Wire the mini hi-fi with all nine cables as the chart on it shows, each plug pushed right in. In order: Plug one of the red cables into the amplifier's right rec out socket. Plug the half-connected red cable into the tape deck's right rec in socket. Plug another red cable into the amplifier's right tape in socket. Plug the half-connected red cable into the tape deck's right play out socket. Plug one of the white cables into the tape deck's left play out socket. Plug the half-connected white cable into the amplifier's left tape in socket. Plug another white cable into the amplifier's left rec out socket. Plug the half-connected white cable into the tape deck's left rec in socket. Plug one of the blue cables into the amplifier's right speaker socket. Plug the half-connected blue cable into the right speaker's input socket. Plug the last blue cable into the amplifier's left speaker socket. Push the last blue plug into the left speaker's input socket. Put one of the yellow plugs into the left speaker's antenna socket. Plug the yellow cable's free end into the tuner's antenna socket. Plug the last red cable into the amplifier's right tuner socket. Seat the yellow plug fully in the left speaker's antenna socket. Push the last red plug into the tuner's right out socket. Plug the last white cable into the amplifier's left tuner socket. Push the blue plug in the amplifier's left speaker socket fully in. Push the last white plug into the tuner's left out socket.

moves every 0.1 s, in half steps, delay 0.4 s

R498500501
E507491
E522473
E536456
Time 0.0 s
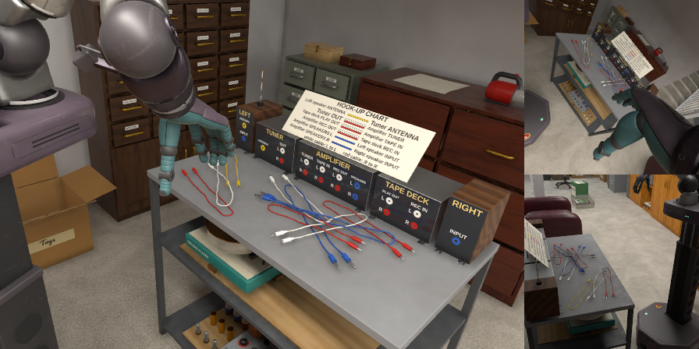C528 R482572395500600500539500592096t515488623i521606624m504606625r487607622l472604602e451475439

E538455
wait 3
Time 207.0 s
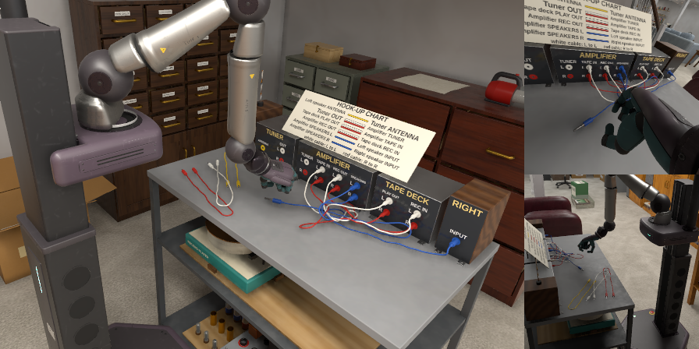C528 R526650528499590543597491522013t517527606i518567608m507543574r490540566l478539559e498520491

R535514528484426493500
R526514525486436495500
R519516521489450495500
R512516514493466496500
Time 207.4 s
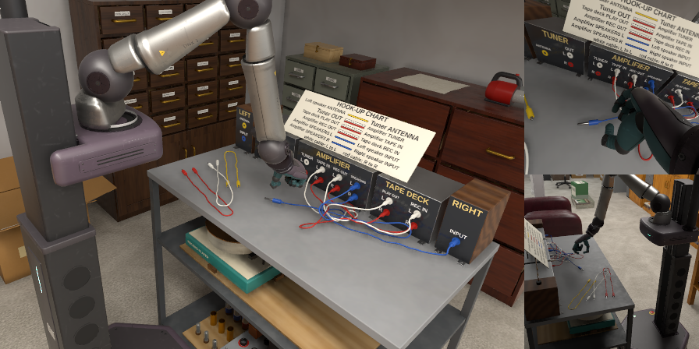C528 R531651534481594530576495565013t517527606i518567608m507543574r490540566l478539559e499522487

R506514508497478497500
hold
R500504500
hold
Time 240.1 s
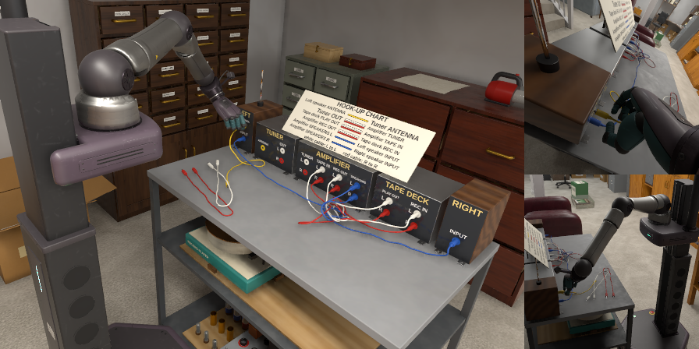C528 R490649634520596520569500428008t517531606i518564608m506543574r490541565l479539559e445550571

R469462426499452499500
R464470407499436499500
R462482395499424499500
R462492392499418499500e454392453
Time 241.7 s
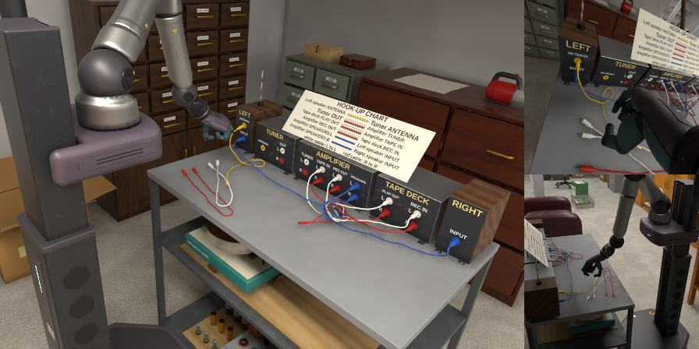C528 R475644593494596526595498532012t517528606i517566608m506544574r490540566l479539560e439510555

R490512449503410500500
R498512456503410500500
R503512462503410500500e594522419
R509514467501410499500e578524430
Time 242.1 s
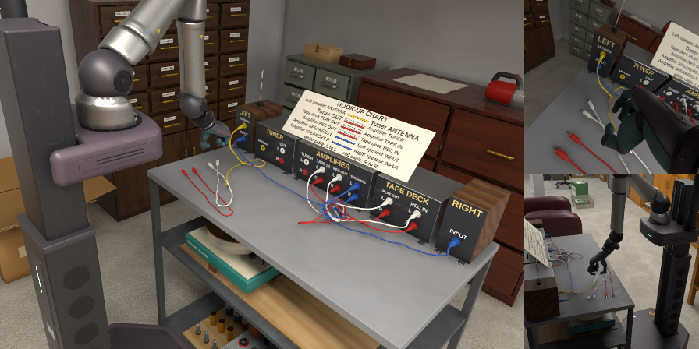C528 R472646583484596522575497566012t517528606i517566608m506544574r490540566l479539560e460511546

R516514474503410497500e557528455
R521516481503410497500e534530485
R525516488501412499500
R525518494500412500500
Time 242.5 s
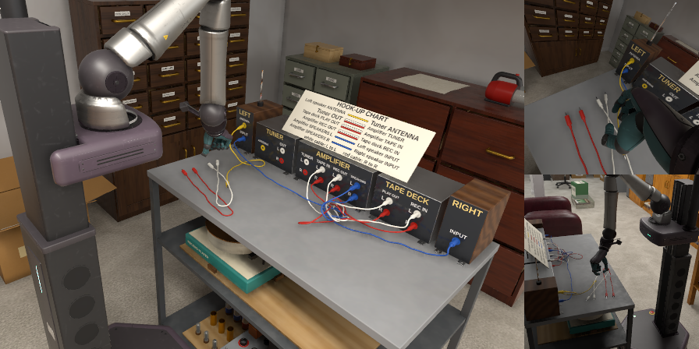C528 R470648576475596512530496595012t517528606i517566608m506544574r490540566l479539560e477513534

R528516499500410500500
R530516504500410500500
R531516508500410500500
R531516511500410500500
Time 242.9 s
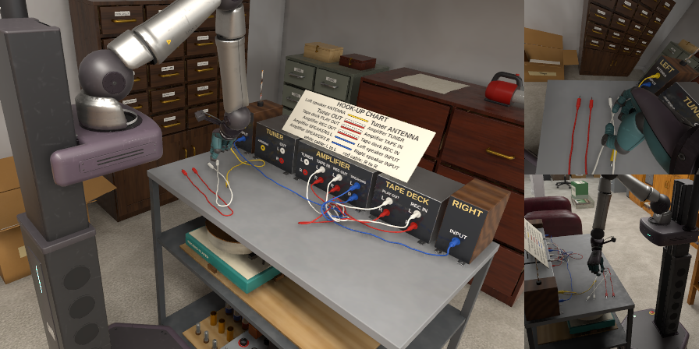C528 R474651573473596501482494598012t517528606i517566608m506544574r490540566l479539560e484518529

R533516512500412500500
R531518513500414500500
R531520511500418500500
R529520511500424500500
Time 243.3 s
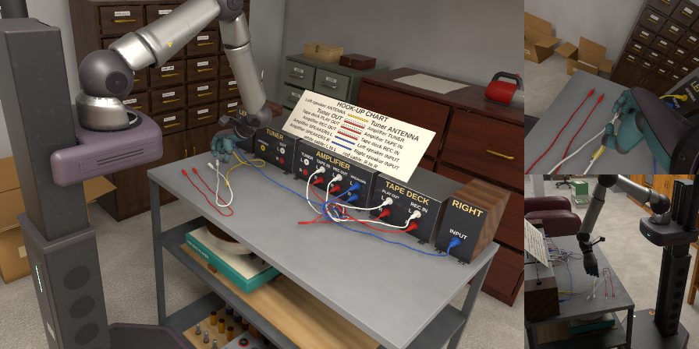C528 R478654574476596489438494578012t517528606i517566608m506544574r490540566l479539560e482525538

R523520508500434500500e474564547
R519520507500448500500e468560547
R513518504500464500500e468550542
R506516503500478500500e478538529
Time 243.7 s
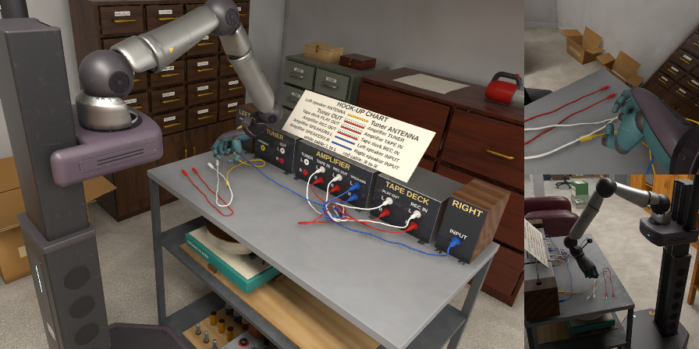C528 R483656576482596480412493546012t517528606i517566608m506544574r490540566l479539560e480536547

R503508500500488500500e488522516
R501504499e496510504
R501500499e497506503
hold
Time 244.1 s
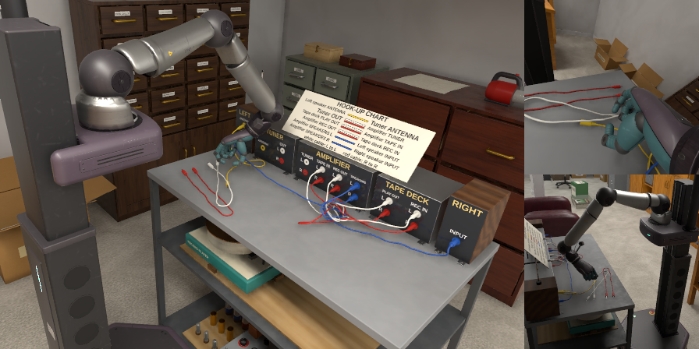C528 R487660577490596475401493515012t517528606i517566608m506544574r490540566l479539560e475545555

hold
hold
R497502483501500501500t499492501i499508499
R492504468502500504500t498484507i498518509
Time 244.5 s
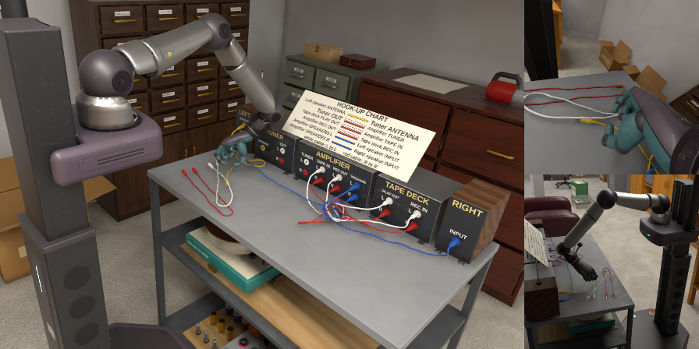C528 R487661577491596475401493511012t517528606i517566608m506544574r490540566l479539560e474548556

R489506456503500506500t497481513i498516512
R489506454502500507500t498488511
R488506452502498507500t498495505i500505504
R489506451t499498502
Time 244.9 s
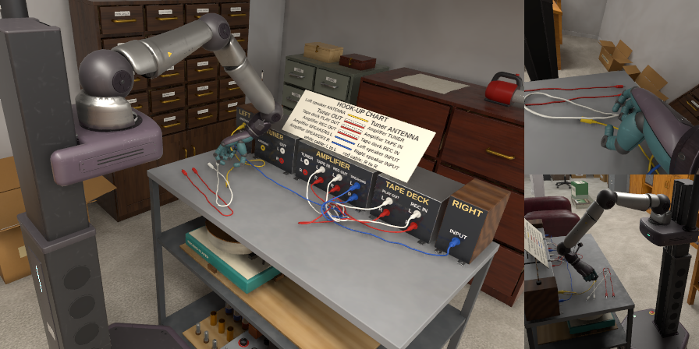C528 R487661577490596475401493511015t517526607i517568608m506544574r490540566l479539560e474548557

R489506451500498506500t500499501
R489508451500500506500t501499500
R489508451502500507500
R489510454502500507500
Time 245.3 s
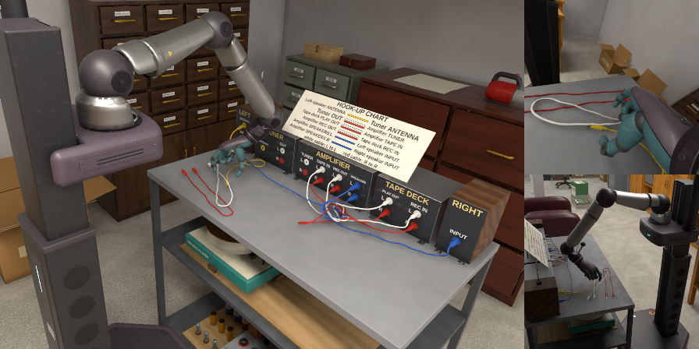C528 R485662570487596476401490511042t514508620i515586620m506544574r490540566l479539560e475546555

R492516465
R495526479
R497530492
R498528496
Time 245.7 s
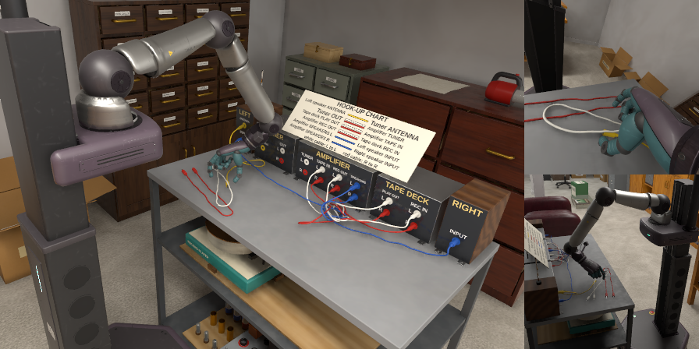C528 R483664562484596476402486510044t515507620i515588621m506544574r490540566l479539560e477546554

R499518499
R497510497
R484508496
R470508494e494496503
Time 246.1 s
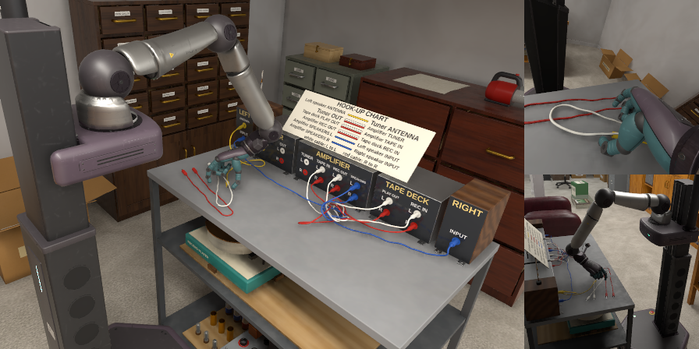C528 R483668559482595476402484510044t515507620i515588621m506544574r490540566l479539560e478548553

R457506492e494492503
R450506491t499500501
R447506491t498500501
R449506493
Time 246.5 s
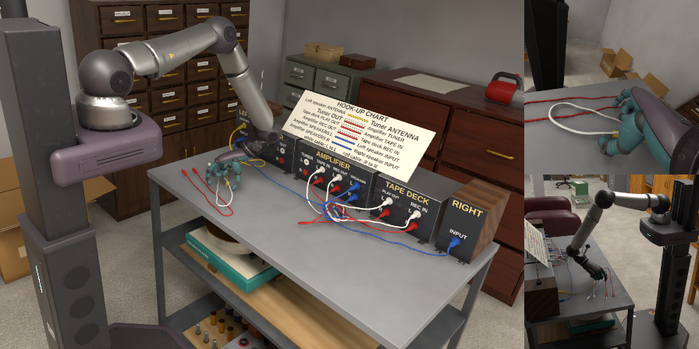C528 R482669559483596476402485510044t516506620i515588621m506544574r490540566l479539560e478549553

R462500494t497501500
R477494498t496502500
R497482509500500503500
R515470522500500500500t497502500
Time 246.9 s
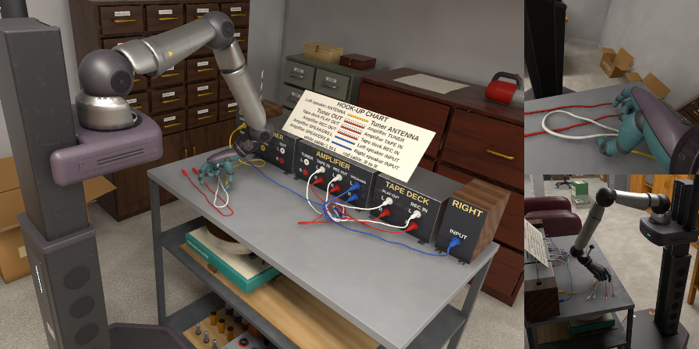C528 R476669558484596476402486510046t517505620i515588621m506544574r490540566l479539560e476546554

R535464542498500496500t500501500
R546466558498500493500t501500500
R554472568500500492500
R554478568500500492500
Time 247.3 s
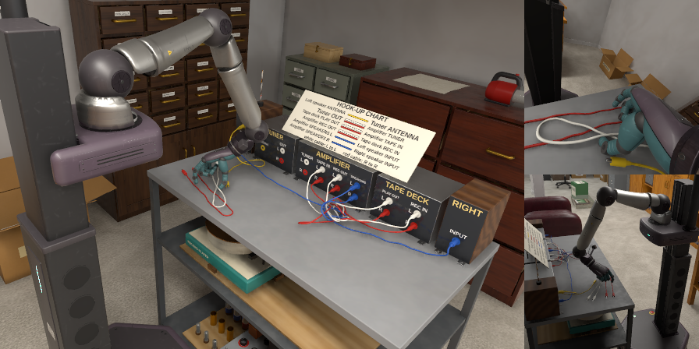C528 R472668559483596476402485510044t514506620i515588621m506544574r490540566l479539560e475545555

R548486557500500492500t501500500e506522503
R541490547e504522501
R529494533500500494500e506518500
R519496521e501514501
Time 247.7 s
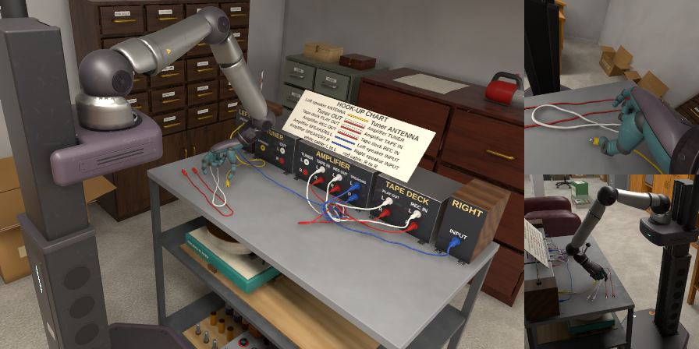C528 R480662568487596475401489510044t514507620i515588621m506544574r490540566l479539560e473544556

R510498510
hold
R503498500
hold
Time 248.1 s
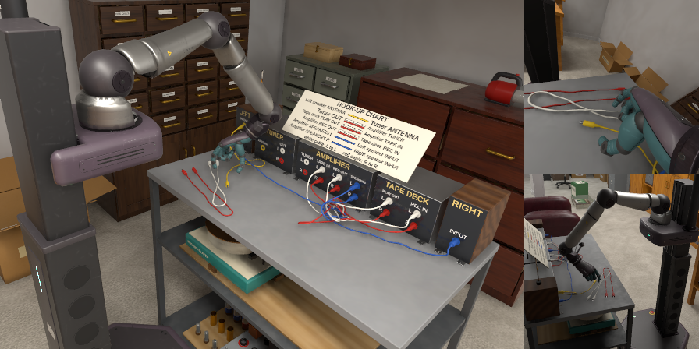C528 R486661575490596475401492510044t515506620i515588621m506544574r490540566l479539560e474547556

hold
hold
R498500490t500502497i500495494
R497502483t501510489i501488487
R498502476t501512487i501489488
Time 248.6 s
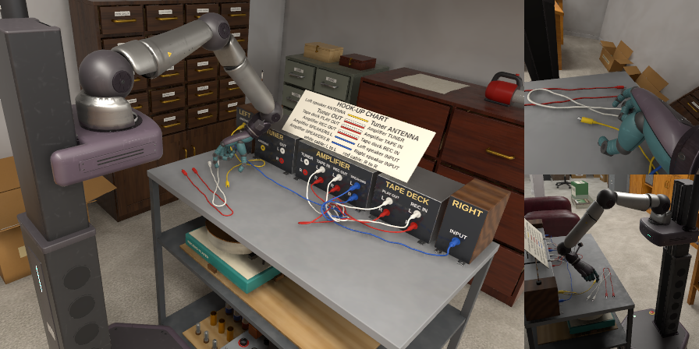C528 R487661577490596475401493510044t515506620i515588621m506544574r490540566l479539560e474548556

R498502473t501510490i501491493
R498502473t501508496i501492499
R497504475t501504499i501495500
R497504475t500502500i500495500
R497504475i500497500
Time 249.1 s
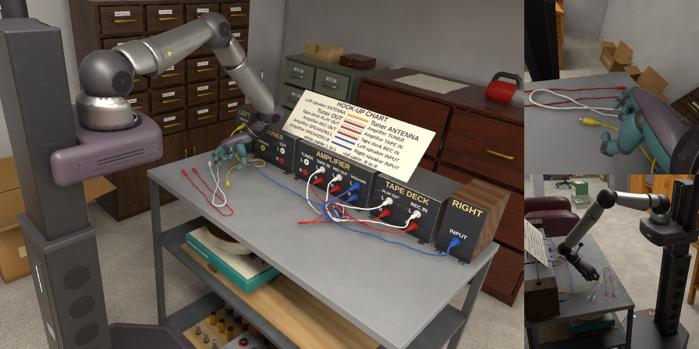C528 R487661575490596475401493510029t516516611i516576609m506544574r490540566l479539560e474547556

R497502475t500502500
R497504475t500504500i500499500
R498516482t500501499
R498532487t501504498i501495498m500500499r500500499l500500499
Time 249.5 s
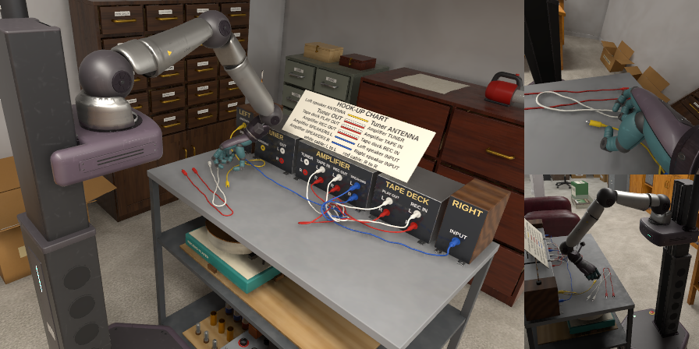C528 R486662571490596475401493510018t517523607i517568608m506544574r490540566l479539560e474546556

R500542494t501502500i500499500m499500500r500500501l501500500
R500546497t501504499i501496498m500500499r500500499l500500499
R500542497t500500501i500502501m500500501r500500501l500500501
R500538497
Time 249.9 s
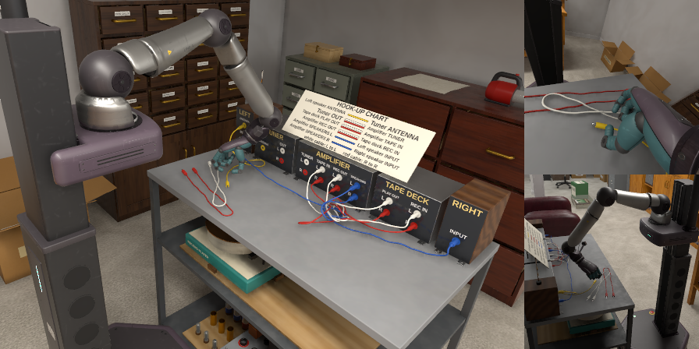C528 R486663568491596475401493510015t517526607i517567608m506544574r490540566l479539560e475545555

R500530497i499503501
R499524499
hold
hold
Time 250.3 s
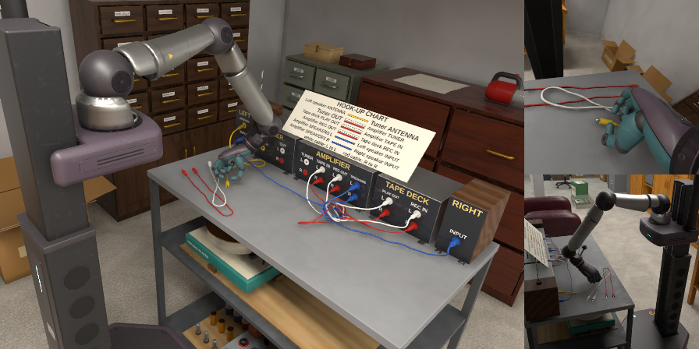C528 R486670567490596475401493510010t518529606i518563607m506543574r490540565l479539559e476551556

hold
hold
hold
Rt498499502
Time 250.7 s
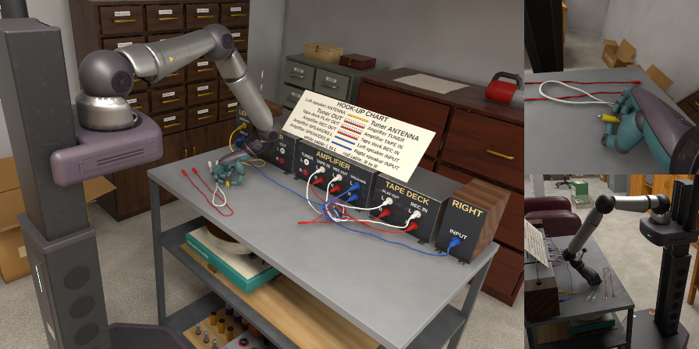C528 R486674567491596475401493510012t518528606i517566608m506543574r490540566l478539560e476555556

R498506496t499504501i501495500
R498508496
Ri500495500
R496508496i500495500
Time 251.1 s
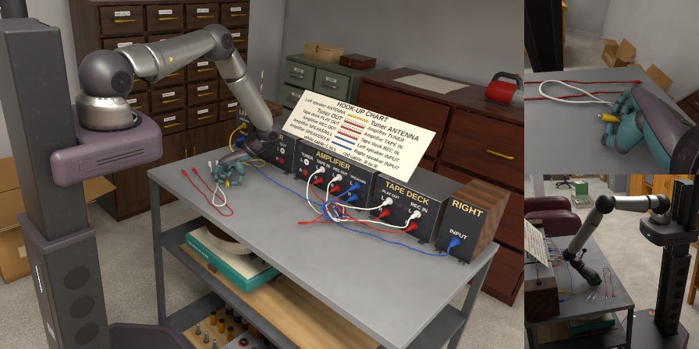C528 R486674567491596475401493510012t518528605i517566608m506543574r490540566l478539560e476555556

Rt499501502i500495500
Rt499502502i501495500
Rt499503502i501495500
Rt499499501i500499499
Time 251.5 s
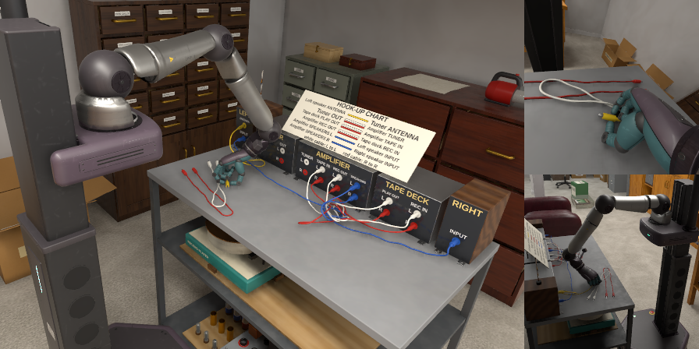C528 R487674567491596475401493510006t518531605i518562608m506543574r490540566l478539560e476555556

Rt500504499i501494497m500500499r500500499l500500499
Rt500511496i502488493m500500497r500500497l501500497
R497504497t501516493i503484490
R497498497i503484490m500500497r500500497l501501497
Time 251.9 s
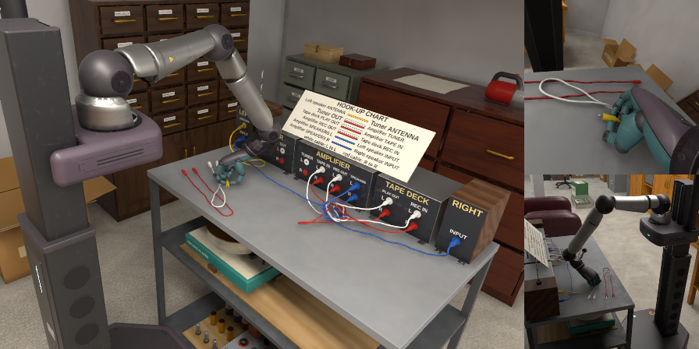C528 R486674567491596475401493510002t518534605i519558609m506543574r490540566l478539560e476555556

R497492497m500500497r500500497l501500497
R497484497t501516492m500500497r500500497l501500498
R497474494500506500500i502485491m500500497r500500497l500500498
R494458492500516500500t500511494i501489494m500500497r500501497l500500498e505452486
